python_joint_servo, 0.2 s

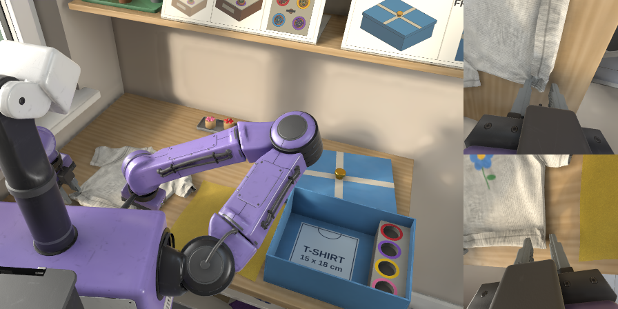R joints 123 37 67 140 -71 -74 139, 342 -48 42, 27 16 -95, -25 -94 -23, 32. L joints 165 6 11 133 -7 -25 -81, 411 177 28, 19 -10 -98, -93 30 -21, 33. Torso joints 566. Base. Camera -364 -311 841, 77 4 -64, 7 -100 1
right.servo_j([2.154, 0.650, 1.176, 2.444, -1.240, -1.287, 2.423])
right.gripper.move(0.032)
left.servo_j([2.879, 0.111, 0.197, 2.323, -0.118, -0.445, -1.421])
left.gripper.move(0.033)
torso.move(0.566)
base.move(0.000, 0.000, 0.000)

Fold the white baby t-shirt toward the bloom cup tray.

right.servo_j([2.174, 0.669, 1.184, 2.456, -1.210, -1.296, 2.412])
left.servo_j([2.913, 0.124, 0.190, 2.341, -0.115, -0.466, -1.421])
base.move(0.000, 0.000, -0.001)
